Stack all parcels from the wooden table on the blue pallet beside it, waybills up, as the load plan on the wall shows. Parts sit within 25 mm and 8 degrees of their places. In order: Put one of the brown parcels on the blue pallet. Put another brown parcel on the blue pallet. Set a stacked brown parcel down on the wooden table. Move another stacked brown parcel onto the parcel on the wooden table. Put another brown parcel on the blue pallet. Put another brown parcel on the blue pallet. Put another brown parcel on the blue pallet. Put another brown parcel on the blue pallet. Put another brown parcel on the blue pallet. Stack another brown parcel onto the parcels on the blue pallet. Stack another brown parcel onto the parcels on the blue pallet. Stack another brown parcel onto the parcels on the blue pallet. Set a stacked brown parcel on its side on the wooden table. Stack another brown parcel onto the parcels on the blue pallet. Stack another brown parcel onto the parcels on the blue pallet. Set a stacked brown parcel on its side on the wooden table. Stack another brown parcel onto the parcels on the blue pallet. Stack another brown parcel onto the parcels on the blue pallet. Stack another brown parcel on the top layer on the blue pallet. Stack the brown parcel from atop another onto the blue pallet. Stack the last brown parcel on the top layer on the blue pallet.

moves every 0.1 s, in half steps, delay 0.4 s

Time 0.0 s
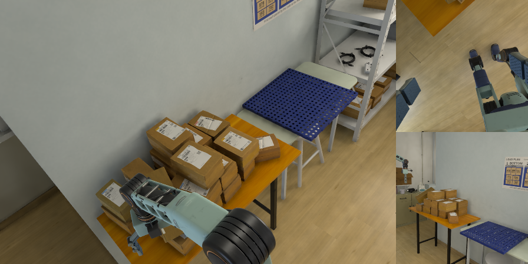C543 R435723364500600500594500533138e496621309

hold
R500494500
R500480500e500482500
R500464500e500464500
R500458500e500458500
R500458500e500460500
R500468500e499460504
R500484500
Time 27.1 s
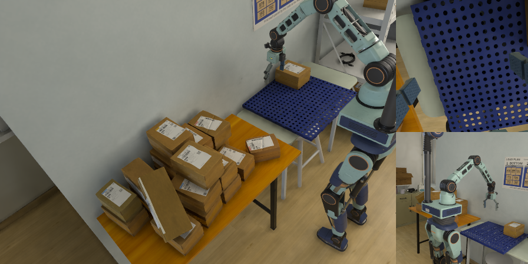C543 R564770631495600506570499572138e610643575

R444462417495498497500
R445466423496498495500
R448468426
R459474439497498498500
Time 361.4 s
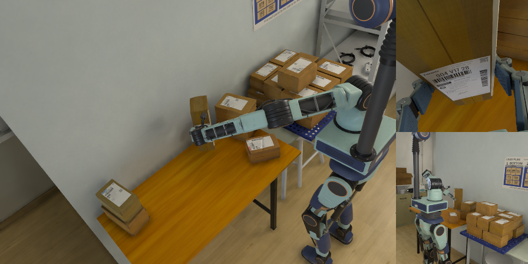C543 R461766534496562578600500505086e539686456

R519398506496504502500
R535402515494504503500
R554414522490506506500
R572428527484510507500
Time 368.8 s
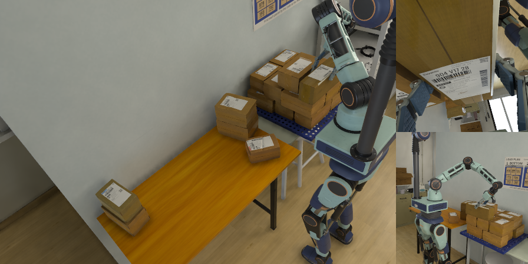C543 R620749594455578458568500427092e606651563

R501478498506500506500
R500478500508500507500
R500478500508500507500
R498482503504500505500
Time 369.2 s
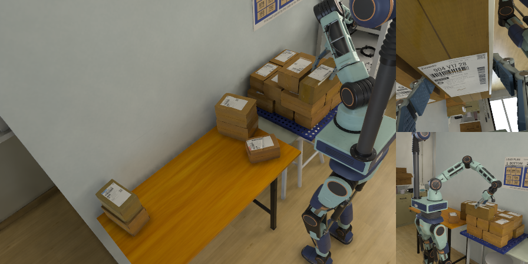C543 R620747594452579461568506427092e607649562

R489490512
R483498518
R482500520
R484500516
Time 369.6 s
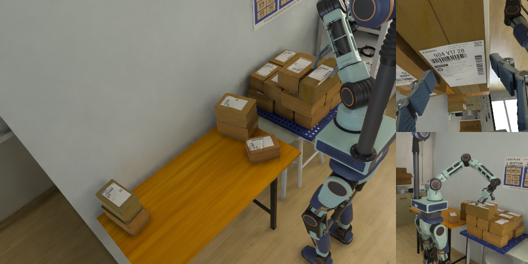C543 R620743594449579466568513428092e608644559

R491500508502500501500
hold
R500500500
hold
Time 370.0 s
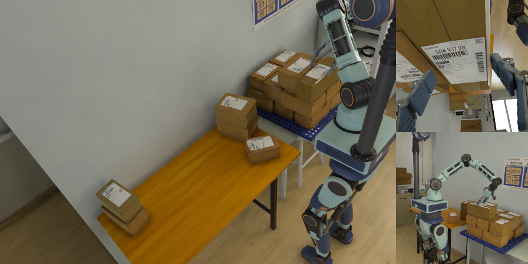C543 R617742598448578465568513428092e608645559

hold
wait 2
R501502503
hold
hold
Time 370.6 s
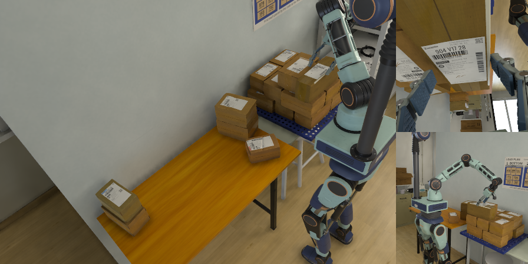C543 R617742598448578466568514428092e608645559

R500500500
hold
R501488498
R503472495
R495460488502494501500
R484458479503486502540
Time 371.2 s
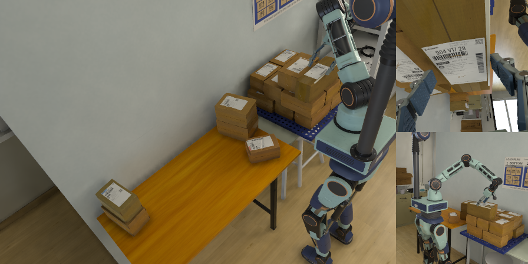C543 R617742598448578466568514428092e608645560

R472470472508476502540e476472470
R464488466511470502540
R460498461511466504540
R463500460511464504500
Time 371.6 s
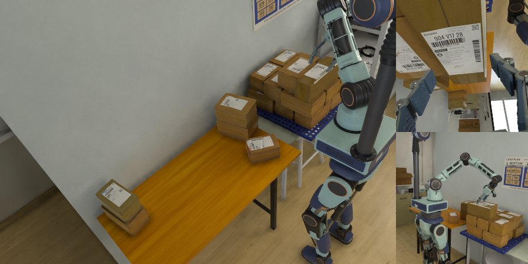C543 R616736597449578465570515431092e608642557

R465498464512464503500
R464498466512464503500
R466498467511466502500
R468498468511466502500
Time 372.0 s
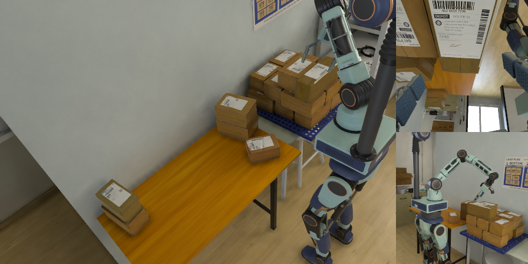C543 R608733589455580461584522450130e603636550

R468498468511466504500
R468498468511466504500
R471498470512466503500
R470498471512466503500
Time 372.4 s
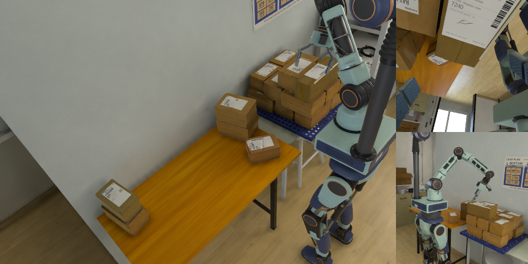C543 R601733581465584458593527476138e599630541

R470498471512466503500
R472498472511466504500
R471498470511466504500
R473498471512466503500
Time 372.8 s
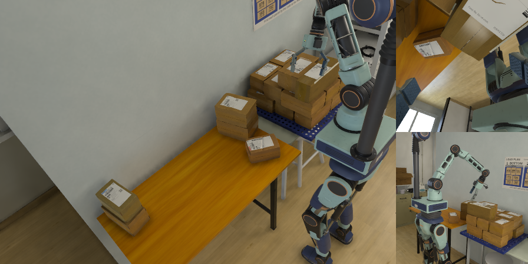C543 R594732574474587458595530505138e597624532

R470498471512466503500
R472498472512466503500
R472500472512466503500
R470498471511466504500
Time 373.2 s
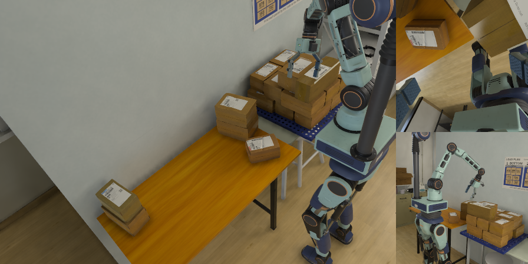C543 R587732568483590461589531532138e598620523

R470498471511466504500
R470498471512466503500
R470498471512466503500
R469498470511466504500
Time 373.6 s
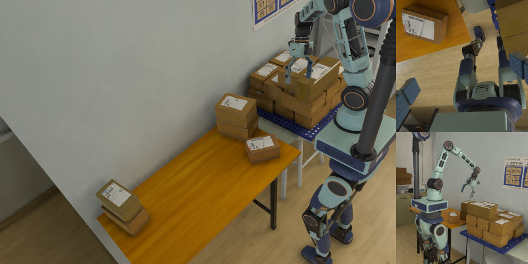C543 R581732561491594466577528557138e600616515

R470498469511466504500
R470498469512466503500
R467498469512464503500
R465500468511464504500
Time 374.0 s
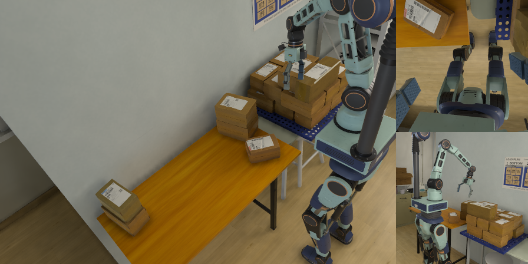C543 R573731554497597475555523580138e604613506

R466500467511466504500
R465498464512466503500
R464502466512468503500
R461512464511466504500
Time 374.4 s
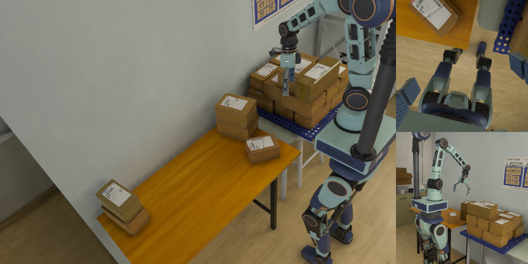C543 R567731548500598483534516593138e607612502

R463536465511468504500
R466564467510470503500
R471588474508478502500
R480600482505486503500
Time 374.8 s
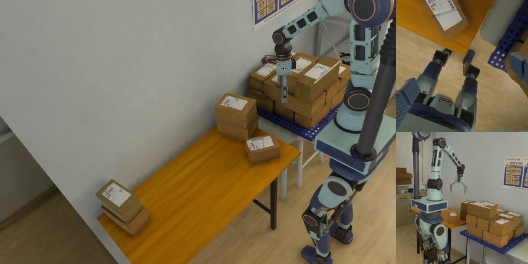C543 R559732541501600492508507599138e611611497

R492604491e415528523
R498606496501498503500
R499602502
R501596503
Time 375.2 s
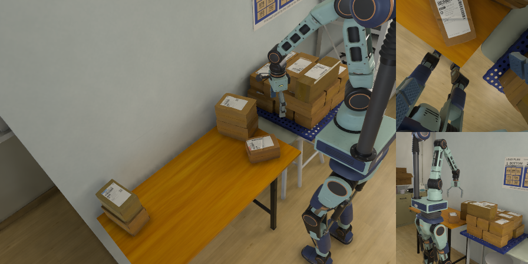C543 R552747534501600500488500599138e603612498

R502576501
R502554501
R502530501
R500510500500500500500
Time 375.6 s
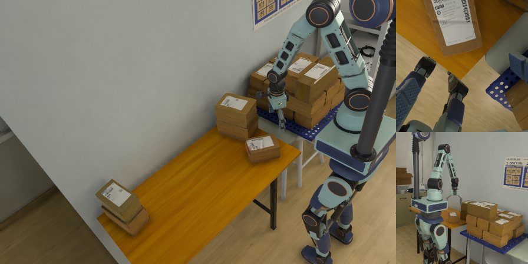C543 R552770533500600500486500599138e583620506

hold
hold
R485510498500500500487
R465522496
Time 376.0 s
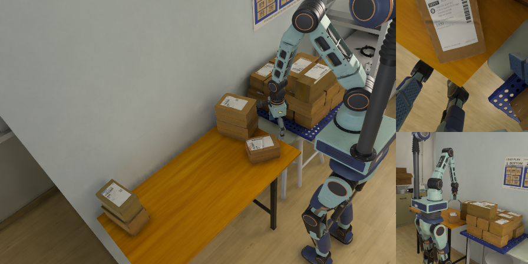C543 R552780533500600500486500599138e574627513

R442536492
R430546490
R434550490
R447552492
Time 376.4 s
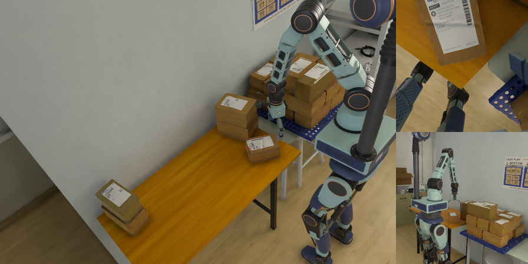C543 R549782533500600500486500599135e573628513

R470552496
R489550498
R498542499
R500534500
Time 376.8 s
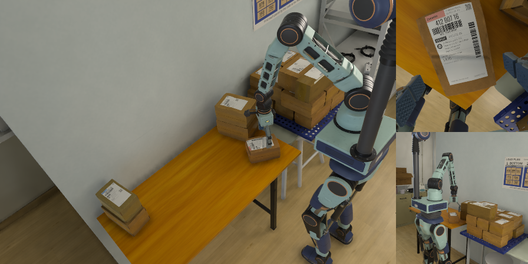C543 R536792531501600500486500599125e561638513

R500518500
hold
hold
R500500500500498500477
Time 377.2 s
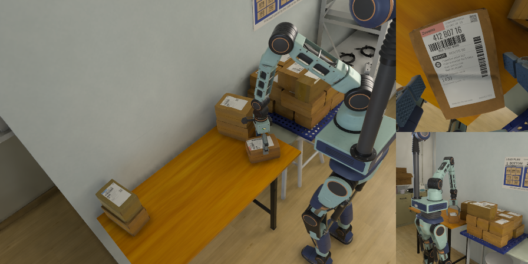C543 R533802531501600500486500599125e553647516

hold
R500500500500500500500
hold
hold
hold
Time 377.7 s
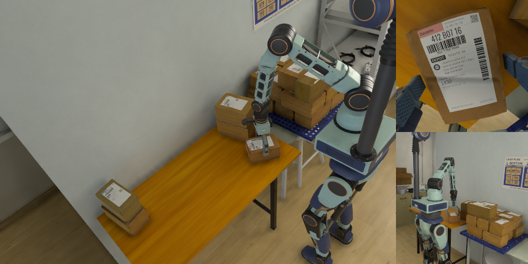C543 R533804531500600500485500599124e552649517

hold
R500500500500500500494
hold
hold
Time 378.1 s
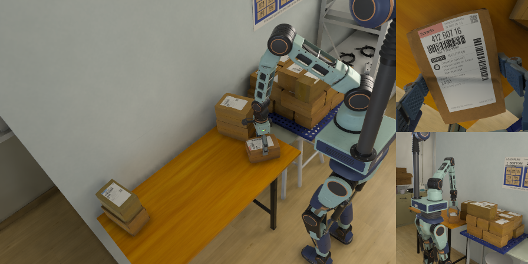C543 R533804531500600500485500599106e552649517

hold
hold
R500482500
R500462500
R500436500
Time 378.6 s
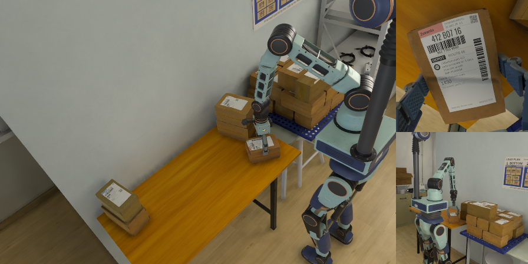C543 R533804531500600500485500599105e552649517

R500414500
R500398500
R501390498e563430451
R500390500e566436450
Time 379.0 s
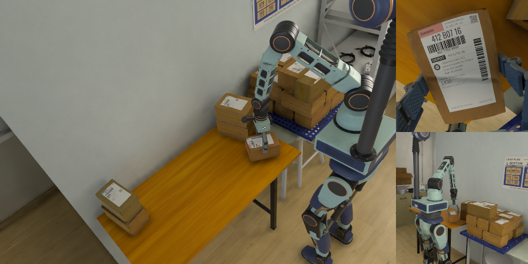C543 R533798531500600500485500599105e554645516

R500392500e570444459
R500390500e574450464
R502390501
R502394501
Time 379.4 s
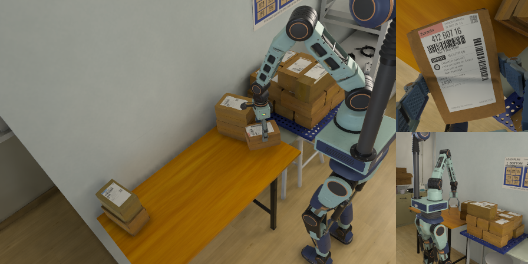C543 R533775531500600500485500599105e567630507

R504394505500502500500
R513394514500506500500
R524398523500512500500
R539410536498520499500
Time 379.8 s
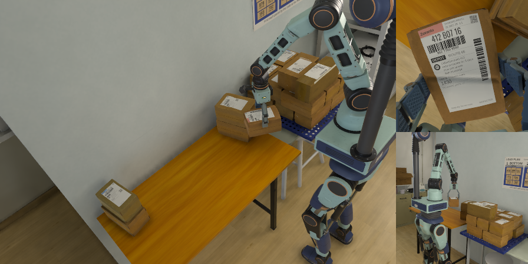C543 R533751531500600500485500599105e583619499

R554428550498526499500
R565454560500532500500
R571476566501536498500
R568492562501538498500
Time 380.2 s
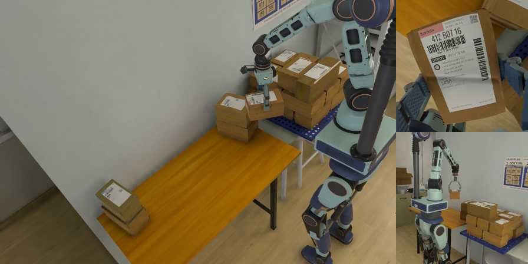C543 R537728534499600501492499600105e600613496

R568498562501538498500
R565500560500536500500
R564500557500538500500
R562500556501538498500
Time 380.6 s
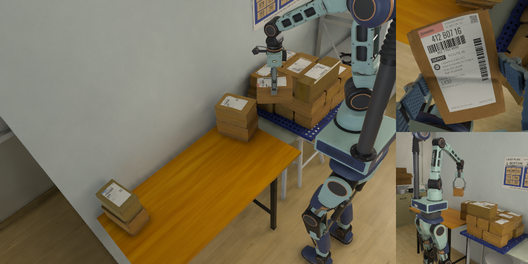C543 R552720547500600500518500598105e611611495

R560500555501538498500
R559500554501538498500
R560500553501538498500
R556500551501536498500
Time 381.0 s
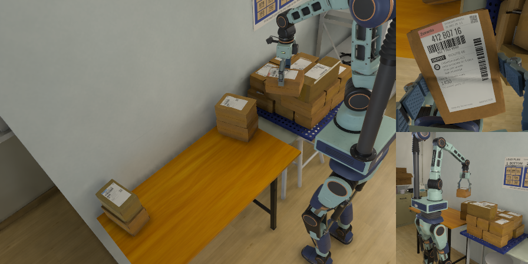C543 R566720560499600500545501589105e614611497

R556500551500538500500
R554500550500538500500
R556500551501536498500
R554498550503536499500e474508525
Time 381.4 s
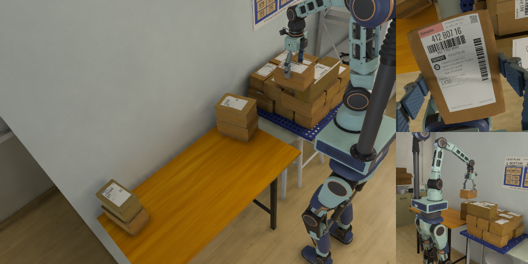C543 R579720572500600500569500573105e612611500

R554498547503536499500
R554500547501536498500
R558500552500538500500
R555500552500538500500
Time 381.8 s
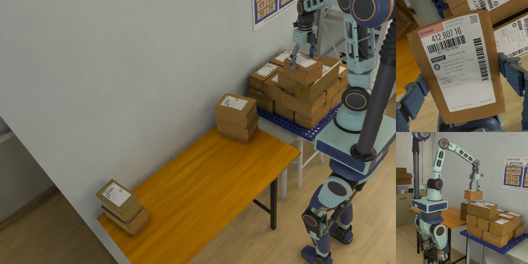C543 R593720585500600500589500546105e606613506

R554500550501536498500
R556500551501538498500
R558498552503538499500
R560498553503538499500
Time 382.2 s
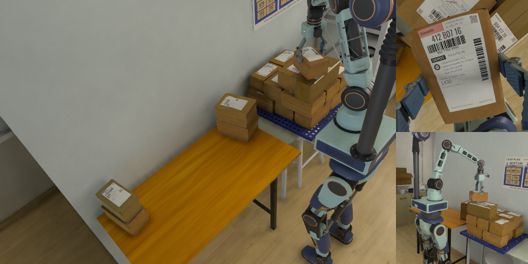C543 R604720594499600499597501523105e602615513

R560500553500538500500
R561500554500536500500
R562500556501536498500
R566500558503538499500
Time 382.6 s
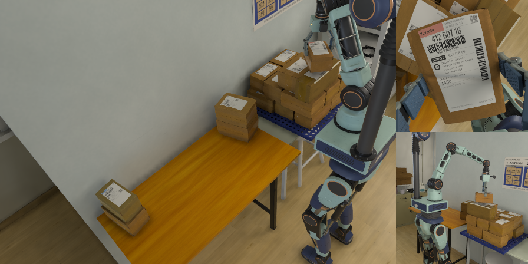C543 R618720607500600500600500490105e598621527

R567500559503538499500e513546565
R569500560501536498500
R568500562501536498500
R570500563503536499500
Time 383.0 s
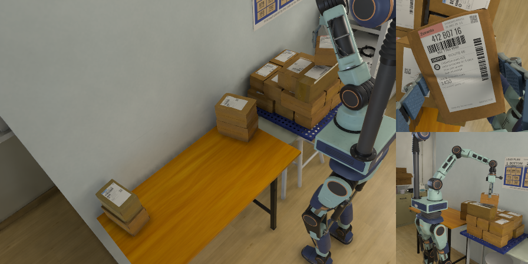C543 R630721618500600499594500466105e599627537

R569500560502532501500
R555500548502524501500
R538500534503518499500
R518498517
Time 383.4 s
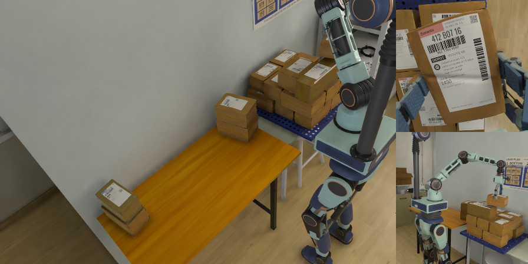C543 R645721631500600499580499440105e604638553

hold
hold
hold
hold
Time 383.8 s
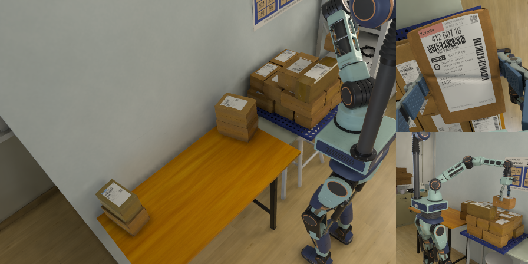C543 R656721641500600499569500427105e615649563

hold
R500516500
R500536500
R500556500
R498564499
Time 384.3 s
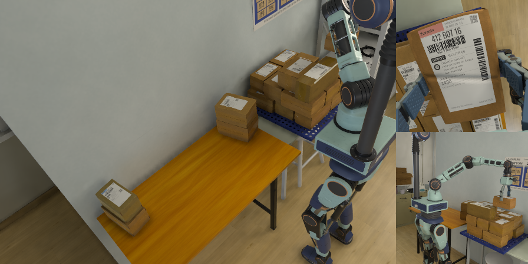C543 R656721641500600500569500427105e615649563

R497570498e485522514
R497574498
R498572499
R499568497
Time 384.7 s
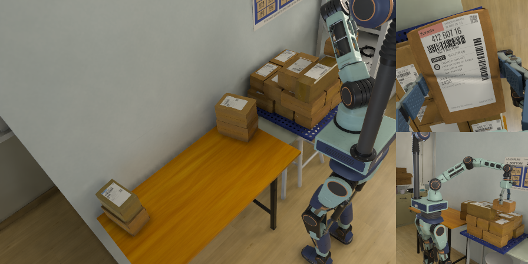C543 R656731641500600500569500428105e614650564

R499554497
R498540499
R498528499
R501522498
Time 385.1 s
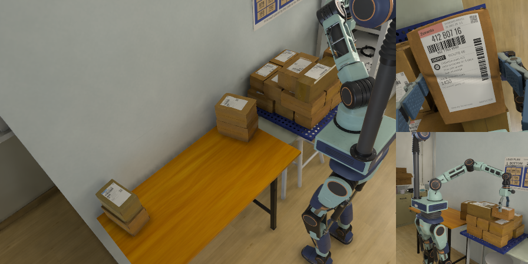C543 R656747641500600500569500428105e612655567

R500512500
R500502500
hold
hold
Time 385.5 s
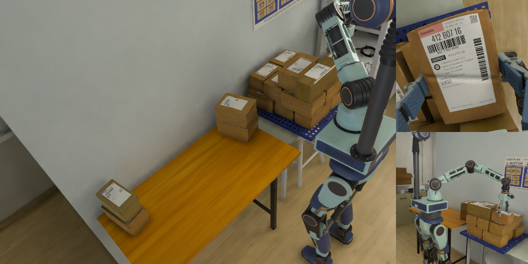C543 R655756640500600500569500427105e612659569

hold
hold
R500502500
R500504500
R500498500
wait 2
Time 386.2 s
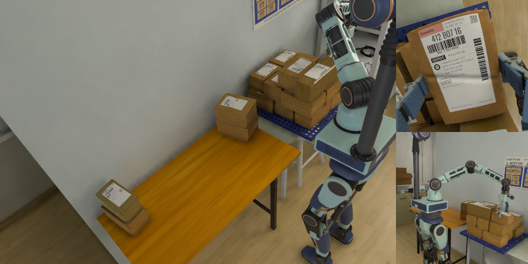C543 R655757640500600500569500427105e612660569

hold
hold
hold
R500500500500500500517
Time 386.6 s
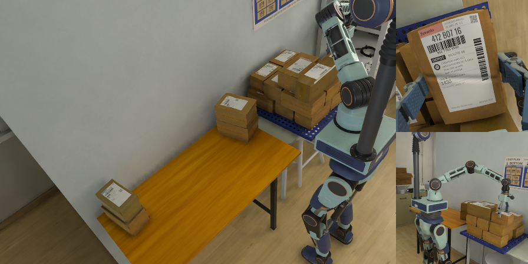C543 R655757641500600500569500428105e612660569

hold
hold
hold
hold
R500484500
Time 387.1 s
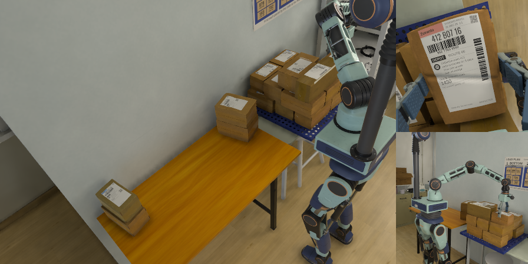C543 R655757641500600500569500427108e612660569

R500464500
R499442497
R498430496
R477432484500496500500
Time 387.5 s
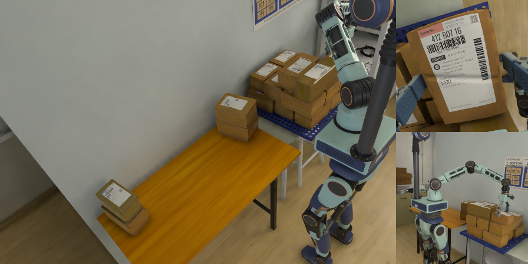C543 R655757641500600500569500427122e612660569

R447446463502490501516
R421464448504484500500
R412480440504482500500e438438432
R410494439504482500500
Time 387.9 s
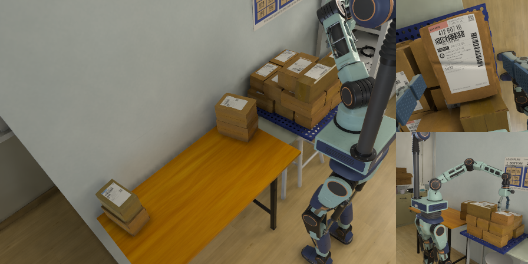C543 R655743640500600500569500428122e612654566

R410500439503482499500
R411500438503480499500
R410502439504480500500
R410502439503480502500
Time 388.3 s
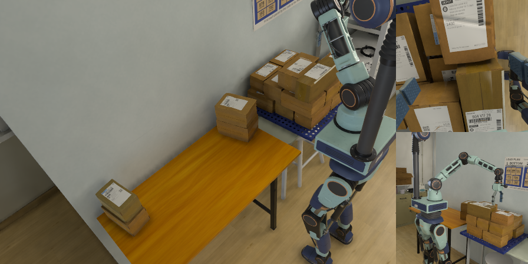C543 R638737629499600504577503436138e601641554

R410502439503480502500
R412502440504480500500e487468430
R411502438504480500500e489472431
R409502438504480500500
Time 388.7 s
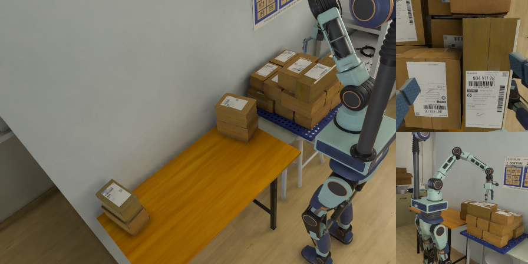C543 R618737615499600509586505449138e593629537

R410500439504480500500
R412500440503480502500
R412502440503478502500
R409502438506478501500
